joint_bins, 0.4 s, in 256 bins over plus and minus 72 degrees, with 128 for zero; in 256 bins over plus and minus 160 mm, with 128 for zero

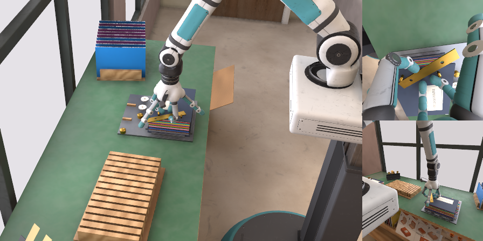R joints 3 45 109 0 26 54, 551 -26 77, 0 0 -100, 55 -84 0, 32, tips 0 -24 132, 113 -36 129, 14 20 132, -14 19 132, -113 -37 129. Torso joints 784. Base. Camera 323 1270 1076, 11 -78 -61, -98 -18 6

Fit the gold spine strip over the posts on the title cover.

128 128 128 128 128 128 36 128 132 128 128 128 128 126 125 128 131 124 128 128 128 128 128 128 128 128
